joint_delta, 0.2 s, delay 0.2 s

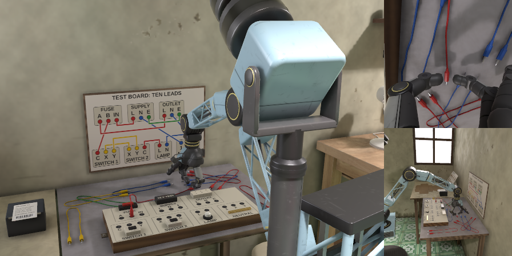R joints 12 31 3 85 -1 60 -13, 797 -135 846, 7 0 -100, 100 6 7, 20, tips 0 -23 158, 30 125 157, 0 20 160, -30 116 164. Torso joints 239. Camera -469 645 1519, 82 -51 -27, -53 -85 0

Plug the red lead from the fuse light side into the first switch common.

R500509500513500477499501t500500500i500500500m500500500r500504496
